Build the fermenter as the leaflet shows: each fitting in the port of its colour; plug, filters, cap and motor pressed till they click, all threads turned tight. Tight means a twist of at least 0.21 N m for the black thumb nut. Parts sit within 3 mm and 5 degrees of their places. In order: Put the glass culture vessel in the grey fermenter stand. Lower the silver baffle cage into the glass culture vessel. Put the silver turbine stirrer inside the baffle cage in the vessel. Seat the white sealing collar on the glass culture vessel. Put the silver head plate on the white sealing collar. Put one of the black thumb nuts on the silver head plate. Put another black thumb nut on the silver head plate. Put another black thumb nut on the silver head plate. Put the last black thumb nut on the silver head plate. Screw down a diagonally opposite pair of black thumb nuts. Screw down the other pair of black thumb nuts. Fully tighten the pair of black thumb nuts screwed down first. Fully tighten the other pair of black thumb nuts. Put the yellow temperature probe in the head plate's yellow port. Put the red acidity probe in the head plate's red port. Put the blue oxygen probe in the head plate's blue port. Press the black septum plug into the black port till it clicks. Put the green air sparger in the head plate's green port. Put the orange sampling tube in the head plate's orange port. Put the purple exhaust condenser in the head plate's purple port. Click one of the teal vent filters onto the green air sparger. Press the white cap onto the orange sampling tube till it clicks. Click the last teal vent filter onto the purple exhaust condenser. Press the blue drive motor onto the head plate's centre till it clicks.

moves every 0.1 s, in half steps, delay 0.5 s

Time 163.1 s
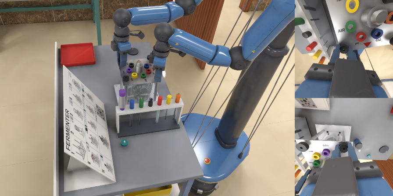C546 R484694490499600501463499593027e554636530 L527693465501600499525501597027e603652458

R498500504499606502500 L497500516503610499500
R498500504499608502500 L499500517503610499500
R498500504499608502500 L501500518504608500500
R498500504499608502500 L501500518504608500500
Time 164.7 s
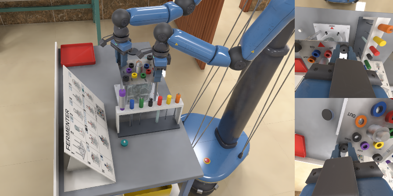C546 R484694489500600501567501426027e553635530 L525693466499600499510500401026e603652458

R503496508
L508498512501502498500
hold
hold
R502498505 L502498505500500500500
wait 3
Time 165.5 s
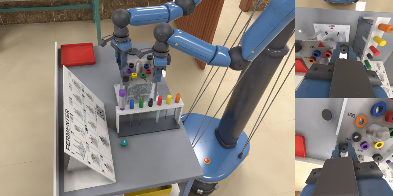C546 R484694489500600501567501426027e553635530 L525693466499600499510500400026e603652458

R501498503500500500500 L501498503
hold
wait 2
R501500503
hold
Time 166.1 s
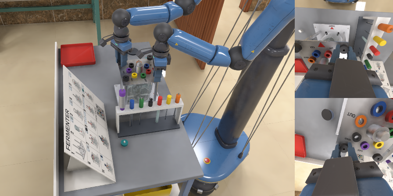C546 R484694489500600501567500426027e553635530 L525693466499600499510500400026e603652458

hold
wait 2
R500500500500500500512 L500498500500500500512
hold
hold
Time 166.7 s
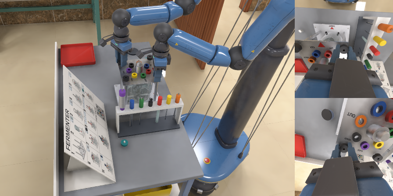C546 R484694489500600501567500426027e553635529 L525693466499600499510500400026e603652457

hold
R500498500
L502500501
R501494503500486500500 L503496503501488498500
R504486506500462500500 L505490509501464498500
R504480506499436502500 L505482509501436498500
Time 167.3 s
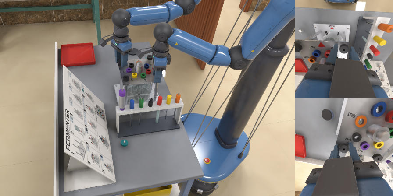C546 R484694489500600501567500426038e553635529 L525693466499600499510500400038e603652457

R503476503499412502500 L503476503500412500500
R504478506500400500500 L497476497500400500500
R505484513500396500500 L490484489500396500500
R511492520500394500500 L484492482500394500500
